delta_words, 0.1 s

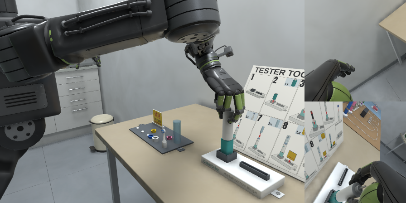R 200 222 579, 0 100 0, 48 0 -88, 21, tips 14 27 124, 25 63 126, 6 63 125, -9 41 57, -21 40 52. L -349 127 1188, 0 100 0, -85 0 -53, 96, tips 15 12 123, 21 -106 124, 4 -106 125, -13 -107 122, -28 -104 102. Base. Camera 379, -1 28 96, 100 5 0

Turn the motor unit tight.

R left 1 away 1 cw 27 close 15t504517495i498489496m500493497r499501499l500500500 L right 0 tipaway 0 B500500500
